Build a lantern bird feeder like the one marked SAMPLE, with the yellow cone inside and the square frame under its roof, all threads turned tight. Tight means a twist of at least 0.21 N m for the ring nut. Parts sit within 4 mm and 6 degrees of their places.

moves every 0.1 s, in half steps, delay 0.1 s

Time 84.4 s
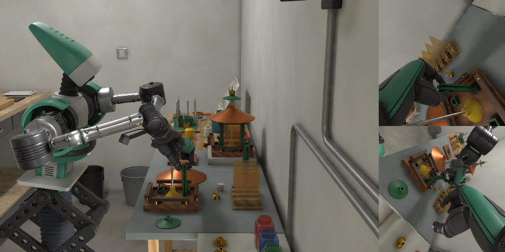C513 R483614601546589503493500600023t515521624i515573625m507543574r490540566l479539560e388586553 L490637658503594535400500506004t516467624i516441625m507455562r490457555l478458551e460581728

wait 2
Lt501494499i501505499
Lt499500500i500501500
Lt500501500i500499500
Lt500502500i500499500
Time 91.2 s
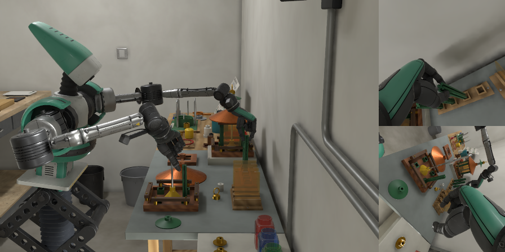C513 R483614601546589503493500600023t515521624i515573625m507543574r490540566l479539560e388585553 L557626721500600500400500498004t515467624i516441625m507456567r490459559l479459554e457585761

L427484460500502500500m500500497r500499498l500499498
L417492452500504500500
L413498450
L413498448500502502500m500499499r499499499
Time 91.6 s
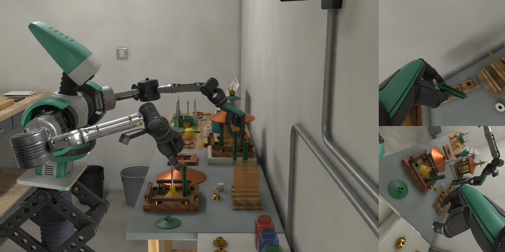C513 R483614601546589503493500600023t515521624i515573625m507543574r490540566l479539560e388585553 L542621713501600500400501501004t515467624i516441625m507456564r490458557l478459551e453582769

L411498448500504502500e490492518
L411498448e492488512
L411498450500504502500
L413496448
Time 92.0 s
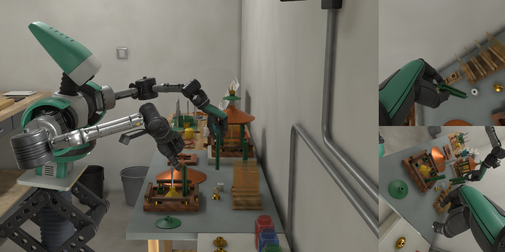C513 R483614601546589503493500600023t515521624i515573625m507543574r490540566l479539560e388585553 L523621701500600500400500503004t515467624i516441625m507455563r490458556l478458551e451581774

L413498448500502502500
L413500448500504502500
L415510448500504502500e508492484
L423524454
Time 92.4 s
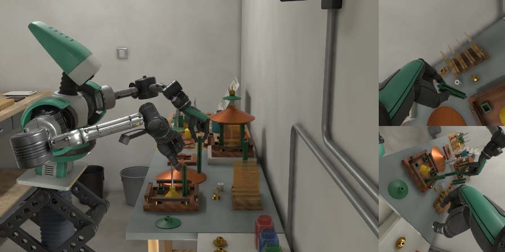C513 R483614601546589503493500600023t515521624i515573625m507543574r490540566l479539560e388585553 L504620690500600500400500505004t515467624i516441625m507455563r490458556l478458551e451580773

L449538471500502502500
L476542485
L492530496
hold
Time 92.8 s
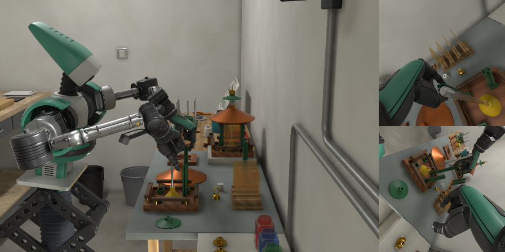C513 R483614601546589503493500600023t515521624i515573625m507543574r490540566l479539560e388586553 L492627683500600500400499507004t515467624i516441625m507455563r490458556l478458551e453581770

hold
hold
hold
L500502500500498498500
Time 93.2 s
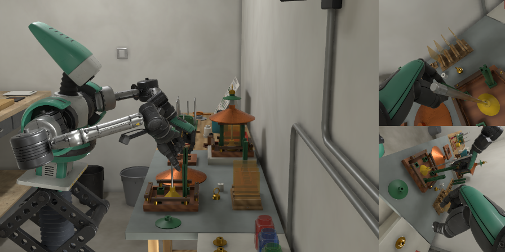C513 R483614601546589503493500600023t515521624i515573625m507543574r490540566l479539560e388586553 L492629683499600500400499507004t515467624i516441625m507455563r490458556l478458551e453582770

L498502500500496496500
L498502498500496496500
L498504498500496496500
L498506500
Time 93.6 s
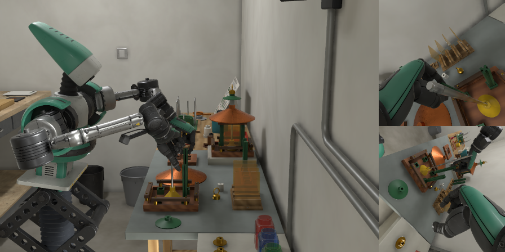C513 R483614601546589503493500600023t515521624i515573625m507543574r490540566l479539560e388586553 L492629683501600500400501504004t515467624i516441625m507455563r490458556l478458551e453582769

L498508500500498498500
L500512500
L500514500
L500514500
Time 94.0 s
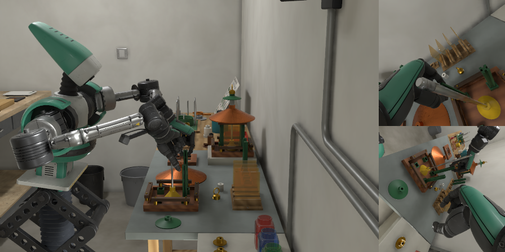C513 R483614601546589503493500600023t515521624i515573625m507543574r490540566l479539560e388586553 L492631683503600500400503503004t515467624i516441625m507455563r490458556l478458551e454583769

L500514500
L500514502
L498514502
L498516500
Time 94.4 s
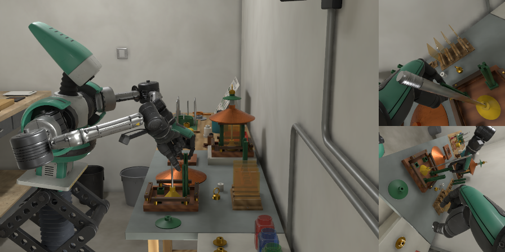C513 R483614601546589503493500600023t515521624i515573625m507543574r490540566l479539560e388586553 L492634683503600500400503503004t515467624i516441625m507455563r490458556l478458551e454585769

L500514500e500500498
L500508500
hold
hold
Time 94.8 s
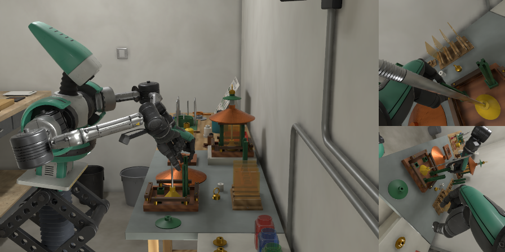C513 R483614601546589503493500600023t515521624i515573625m507543574r490540566l479539560e388585553 L492637683503600500400503503004t515467624i516441625m507455563r490458556l478458551e454585769

hold
Lt500494499i501507498
Lt500498499i500502499
L500500500t500501500i500499500
Lt500501500i500499500
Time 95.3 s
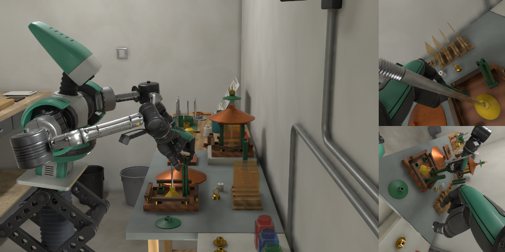C513 R483614601546589503493500600023t515521624i515573625m507543574r490540566l479539560e388585553 L492637683503600500400503503005t515468624i516441625m507455563r490458556l478458551e454585769

Lt500502500i500498500
Lt500502500i499498500
Lt500506500i499493500m500500502r500501501l500501501
Lt500506500i499492500m500500504r500501504l501502503
